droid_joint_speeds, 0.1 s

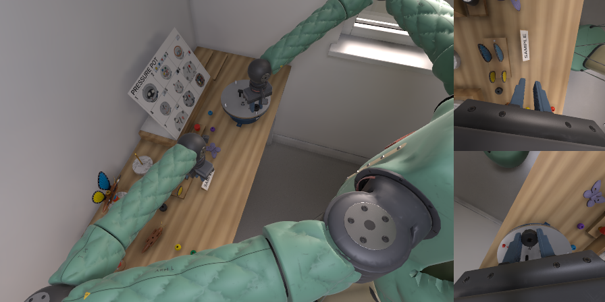R joints 91 32 -115 111 -99 66 -87, 665 -54 159, 0 0 -100, 21 98 0, 30. L joints 85 70 -110 131 72 -73 -8, 538 328 180, 0 0 -100, -95 -31 0, 18. Torso joints 834. Base. Camera 126 475 1073, 42 -28 -86, -61 -79 -4

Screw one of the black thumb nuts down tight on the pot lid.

[0.05, 0.29, -0.04, -0.21, 0.15, -0.06, -1.65, 1.00, 0.00, 0.00, 0.00, 0.00, 0.00, 0.00, 0.00, 0.84, 0.000, 0.000, 0.000, 0.00]
